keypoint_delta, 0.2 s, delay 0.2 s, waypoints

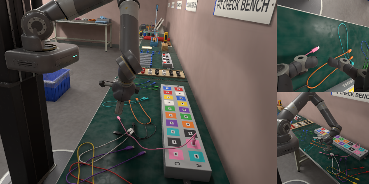R -61 439 867, -15 84 52, 8 -51 86, 21, tips 0 -23 158, 30 121 160, 0 21 160, -30 125 157. Base. Camera 1280, 2 39 92, 100 -6 0

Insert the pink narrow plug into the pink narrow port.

R497525476484477542532474529t500500500i500504496m500500500r500501500 B500500501
